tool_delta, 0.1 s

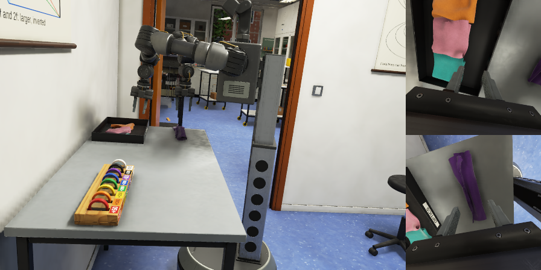R -83 314 1811, 0 100 -1, 100 0 6, 61. L -310 325 1691, -13 99 -1, 99 13 9, 40. Base. Camera 464, 2 25 97, 100 -9 0

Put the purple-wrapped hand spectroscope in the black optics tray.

R496499507500500499503 L473510489497500502499 B500500500
